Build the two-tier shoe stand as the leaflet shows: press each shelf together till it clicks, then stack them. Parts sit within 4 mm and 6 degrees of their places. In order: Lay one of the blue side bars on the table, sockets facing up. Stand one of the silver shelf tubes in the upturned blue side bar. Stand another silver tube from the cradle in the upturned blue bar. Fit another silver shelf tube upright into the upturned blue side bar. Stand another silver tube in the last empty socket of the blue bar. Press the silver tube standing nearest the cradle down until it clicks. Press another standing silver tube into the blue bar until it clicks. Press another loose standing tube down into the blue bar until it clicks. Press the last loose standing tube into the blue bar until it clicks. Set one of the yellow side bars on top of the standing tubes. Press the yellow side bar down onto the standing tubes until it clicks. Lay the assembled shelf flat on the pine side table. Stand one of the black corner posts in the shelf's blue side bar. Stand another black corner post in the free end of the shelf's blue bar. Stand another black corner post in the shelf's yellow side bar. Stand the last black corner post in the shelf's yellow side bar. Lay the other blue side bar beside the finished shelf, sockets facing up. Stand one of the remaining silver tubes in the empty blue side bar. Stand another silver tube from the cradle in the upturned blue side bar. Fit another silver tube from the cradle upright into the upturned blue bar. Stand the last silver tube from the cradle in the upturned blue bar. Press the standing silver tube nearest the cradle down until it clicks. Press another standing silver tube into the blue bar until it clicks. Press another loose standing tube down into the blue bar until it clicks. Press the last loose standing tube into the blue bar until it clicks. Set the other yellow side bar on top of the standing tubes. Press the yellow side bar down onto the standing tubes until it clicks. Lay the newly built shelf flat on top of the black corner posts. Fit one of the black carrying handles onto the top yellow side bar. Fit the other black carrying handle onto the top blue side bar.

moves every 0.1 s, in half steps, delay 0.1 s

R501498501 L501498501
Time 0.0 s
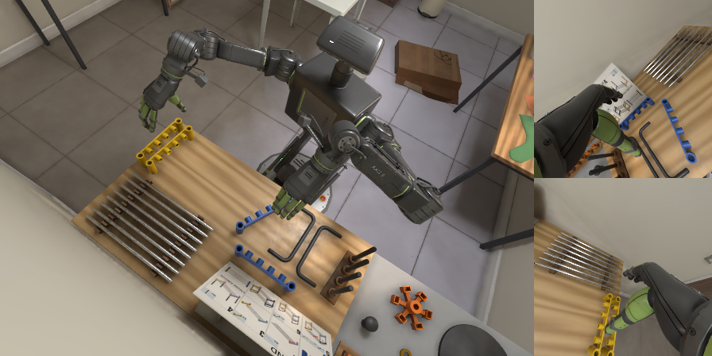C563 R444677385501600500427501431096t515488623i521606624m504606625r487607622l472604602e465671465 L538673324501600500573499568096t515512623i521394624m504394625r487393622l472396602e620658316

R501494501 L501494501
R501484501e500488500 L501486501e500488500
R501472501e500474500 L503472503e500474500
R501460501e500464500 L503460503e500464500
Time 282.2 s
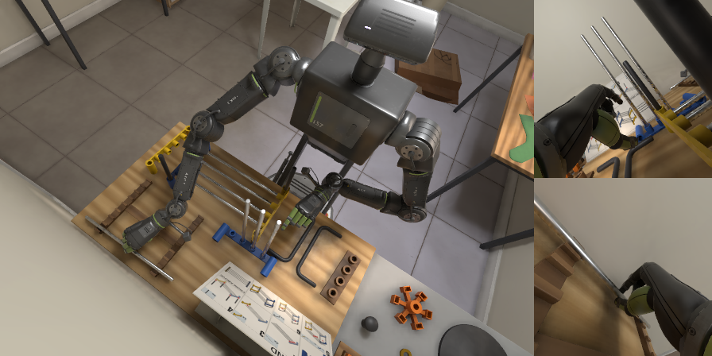C563 R410755303438577484453447429000t515536624i516558625m507544565r490541558l479539553e473692392 L546730321448565444545576547050t515497624i515409625m507456574r490459566l479461559e656717337

R507452502500498497500
R517432503499496493500
R529414508498496489500m500500499r500502499l500501499e456452550
R536406510496494484500e456444550
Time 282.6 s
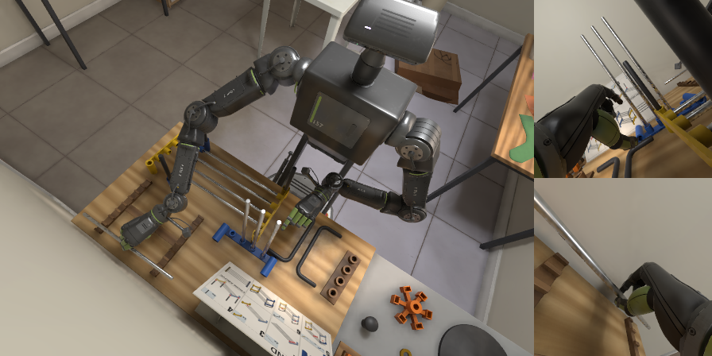C563 R413744304441579482452449429000t515537624i516559625m507545564r490541556l478540552e468688398 L546730321448565444545576547050t515497624i515409625m507456574r490459566l479461559e656717337

R539400510498492483500e462444547
R541400508498492483500e469446540
R539398507498494483500e475446535
R541400508496494481500e479450530
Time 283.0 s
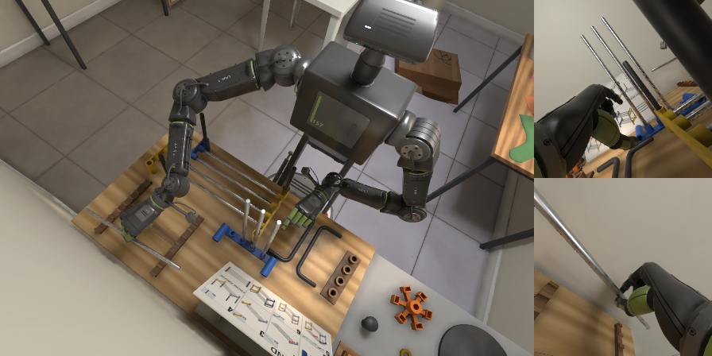C563 R421723305452585478450453427000t515537624i516559625m507545563r490543556l478541551e459676408 L546730322448565444545576547050t515497624i515409625m507456574r490459566l479461559e656717337

R542400510498492480500e482450531
R546408511497490476500e485452528
R552420512495488472500e489460527
R555440512494488467500e492466527
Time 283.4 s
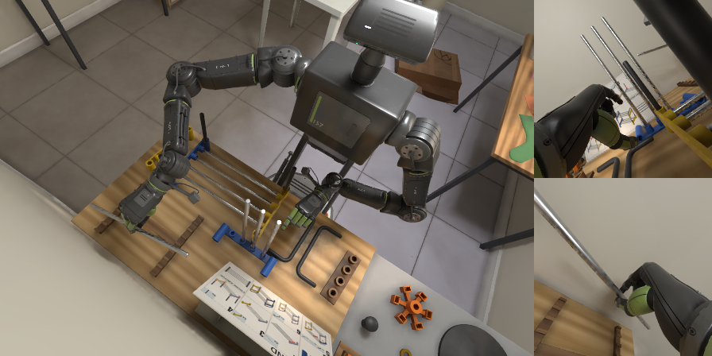C563 R431703307469591473447460425000t515537624i516559625m507545563r490543556l478541551e455665415 L546730322448565444545576547050t515497624i515409625m507456574r490459566l479461559e656717337

R553464510494486467500
R553484510494486467500
R552494512494486464500
R551496513494486464500
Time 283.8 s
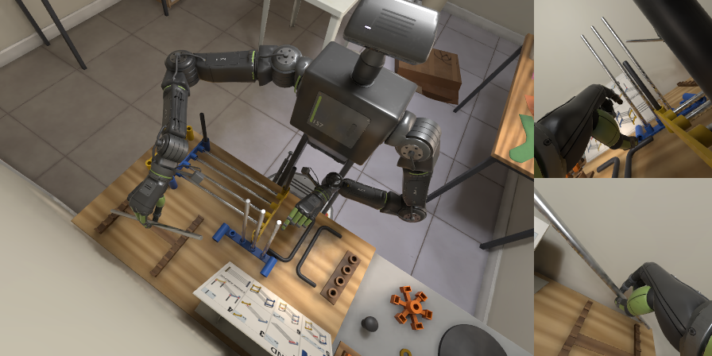C563 R444697309495594467446469421000t515537624i516559625m507545563r490543556l478541551e454660421 L546730321448565444545576547050t515497624i515409625m507456574r490459566l479461559e656717337

R549498511493486466500
R551498510494486467500
R552498512495486466500
R552498512494486464500
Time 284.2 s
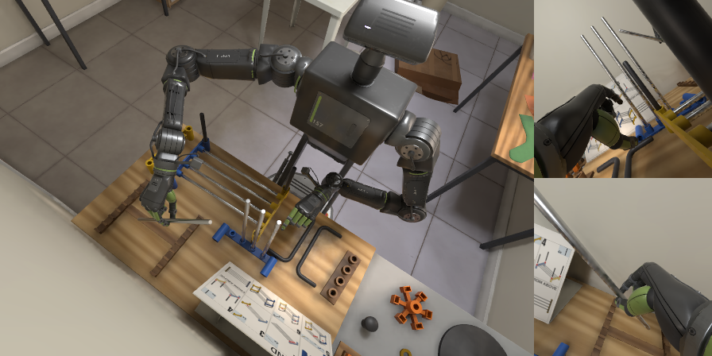C563 R455697312523590463448479417000t515537624i516559625m507545563r490543556l478541551e454659426 L546730322448565444545576547050t515497624i515409625m507456574r490459566l479461559e656717337

R551500510494488464500
R551500510494488467500
R553500510494486467500
R556502510493486466500
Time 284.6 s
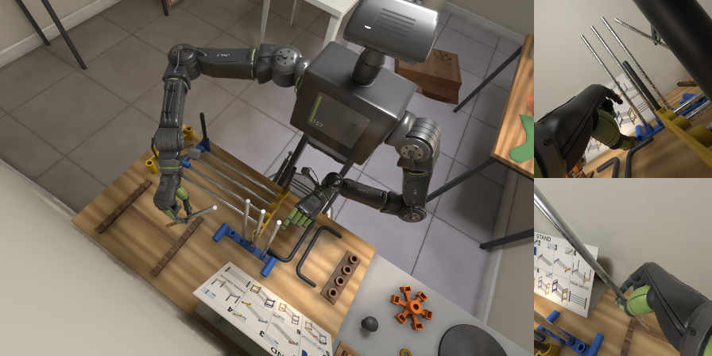C563 R467697314548579463452488413000t515537624i516559625m507545563r490543556l478541551e455660429 L546730322448565444545576547050t515497624i515409625m507456574r490459566l479461559e656717337

R560500512494486464500
R566500512495486466500
R572500512494486467500
R576502514494486467500
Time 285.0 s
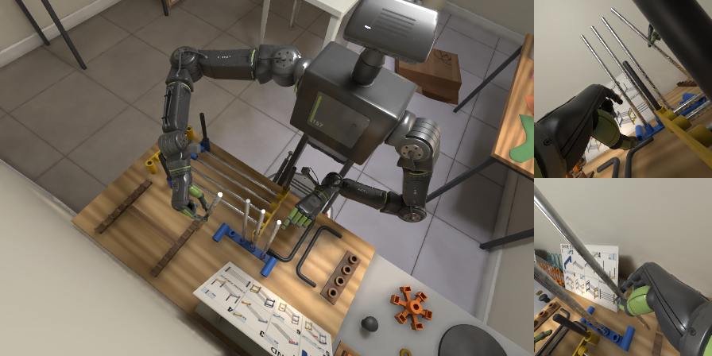C563 R481697316570562466459496409000t515537624i516559625m507545563r490543556l478541551e456664431 L546730322448565444545576547050t515497624i515409625m507456574r490459566l479461559e656717337

R576502514494486467500
R562506510494490473500
R542516507498494483500
R521518505500496492500
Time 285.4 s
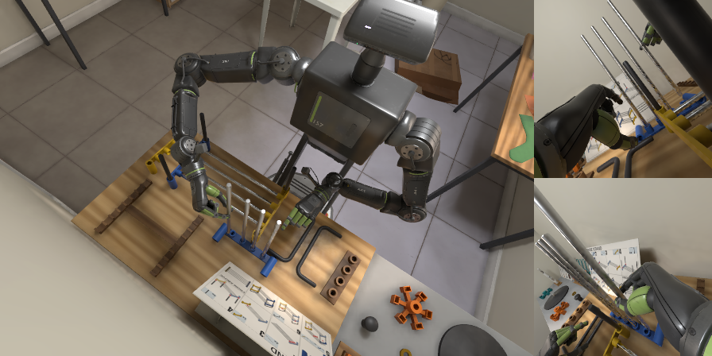C563 R495698319585544470467500406000t515537624i516559625m507545563r490543556l478541551e457671432 L546730322448565444545576547050t515497624i515409625m507456574r490459566l479461559e656717337

hold
R503500500
hold
hold
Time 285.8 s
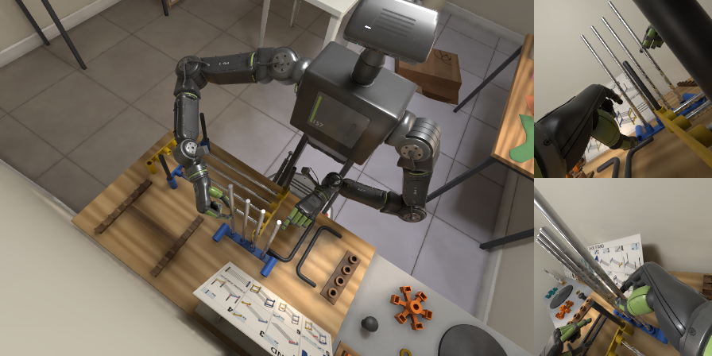C563 R497700319586542471468501405000t515537624i516559625m507545563r490543556l478541551e458673432 L546730322448565444545576547050t515497624i515409625m507456574r490459566l479461559e656717337

hold
Rt502513496i502486495l501499502
hold
hold
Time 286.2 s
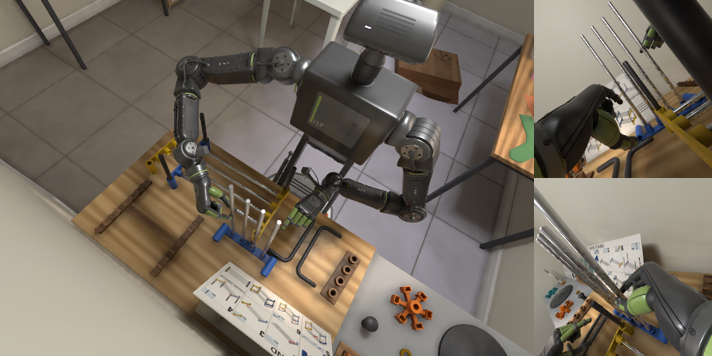C563 R497700319586542471468501405000t515537624i516559625m507545563r490543556l478541552e458673432 L546730322448565444545576547050t515497624i515409625m507456574r490459566l479461559e656717337

Ri502487495l501499501
hold
hold
hold
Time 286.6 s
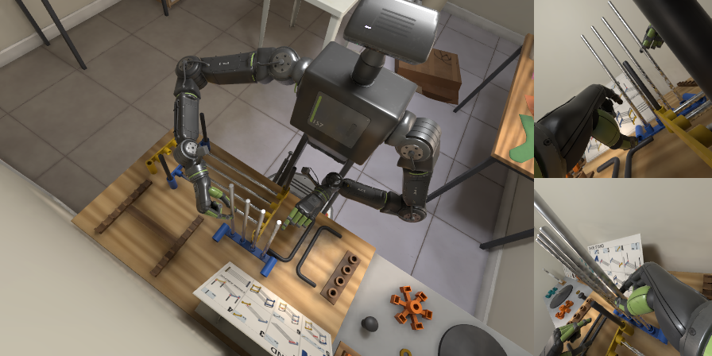C563 R497700319586542471468501405000t515537624i516558625m507545563r490543556l479539553e458673432 L546730322448565444545576547050t515497624i515409625m507456574r490459566l479461559e656717337

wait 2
R503502500
R504506502500500503500
R506512500
R503516500
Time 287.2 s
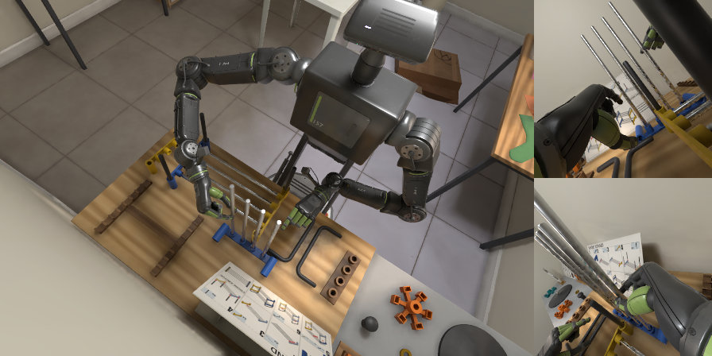C563 R497701319585543471468500405000t515537624i516558625m507545563r490543556l479539553e458674432 L546730322448565444545576547050t515497624i515409625m507456574r490459566l479461559e656717337

R503518500e502504496
R501516501
R499510499
R499506499501500499500
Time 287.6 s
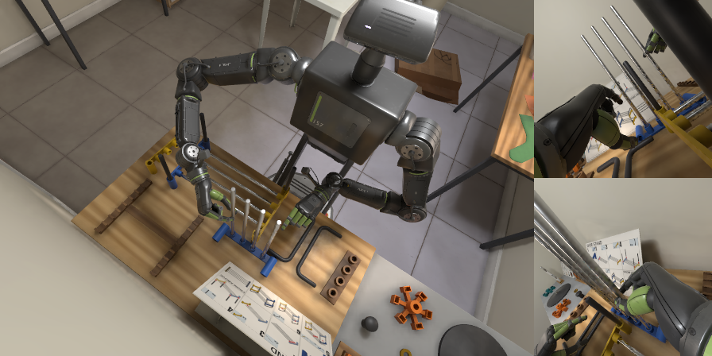C563 R497705319585543471468501405000t515537624i516558625m507545563r490543556l479539553e459675431 L546730322448565444545576547050t515497624i515409625m507456574r490459566l479461559e656717337

R501502501499500499500
R505500506
R508500503500500503500
R506498497
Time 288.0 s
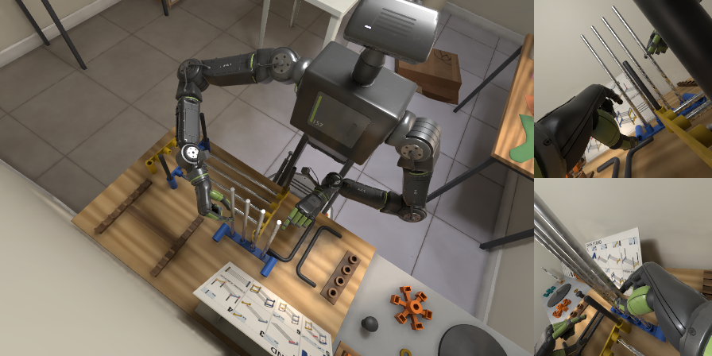C563 R497706320586543471468500405000t515537624i516558625m507545563r490543556l479539553e459676431 L546730322448565444545576547050t515497624i515409625m507456574r490459566l479461559e656717337

R503498494501500501500
R500500497501500499500
R499500501
R498500504499500499500
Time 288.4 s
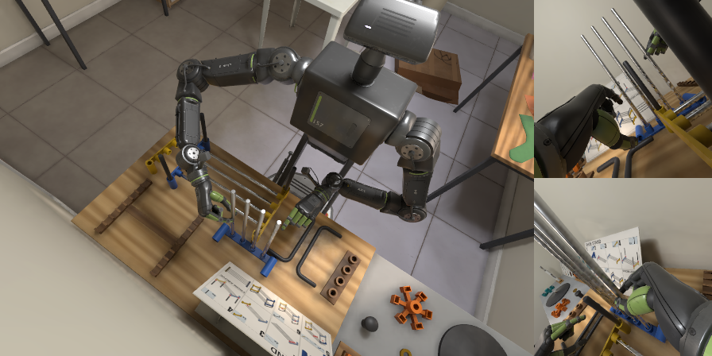C563 R497706319586543471468501405000t515537624i516558625m507545563r490543556l479539553e459676431 L546730321448565444545576547050t515497624i515409625m507456574r490459566l479461559e656717337

R501500504
R504500502
R504498499500500503500
hold
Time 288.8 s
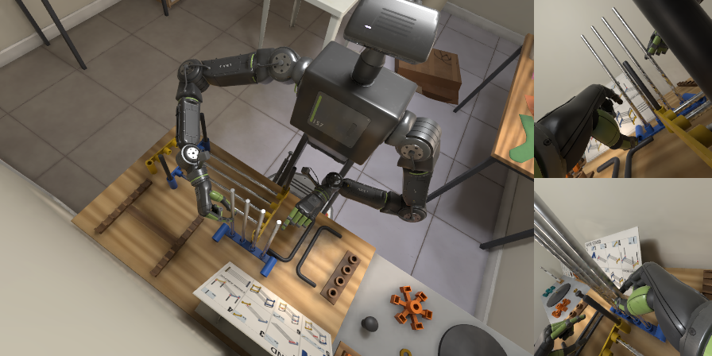C563 R497707319586543471468500405000t515536624i516558625m507545563r490543556l479539553e459676431 L546730322448565444545576547050t515497624i515409625m507456574r490459566l479461559e656717337

R503496500500500500500
hold
Rt502510497i502490497l500499501
Rt501503499i501497499
Rt500499500i500501500l500501500
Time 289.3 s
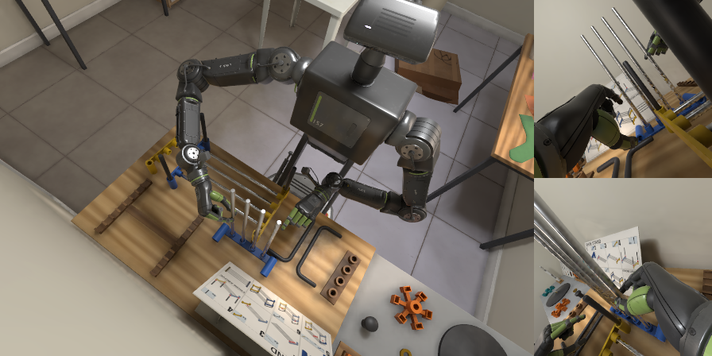C563 R497707319586543471468500405000t515536624i516558625m507545563r490543556l479539553e459676431 L546730322448565444545576547050t515497624i515409625m507456574r490459566l479461559e656717337

Rt500497500i499503500l500501499
Rt500497500
hold
R500496500t500498500m500500502r500499502l501500502
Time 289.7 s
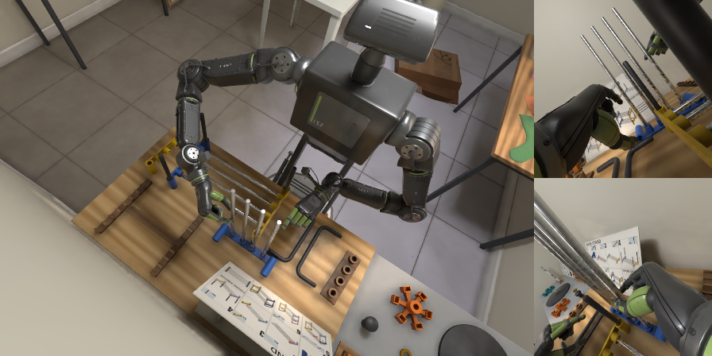C563 R497707319586543471468500405005t515534624i515561625m507545563r490543556l478540553e459676431 L546730322448565444545576547050t515497624i515409625m507456574r490459566l479461559e656717337

R489492505t500498500m500499507r500498506l501499503
R476482509m499500506r500499504l501500505
R473464506500494500500m499500503r500497504
R476444501500488497500m500499504r500498504l500500503
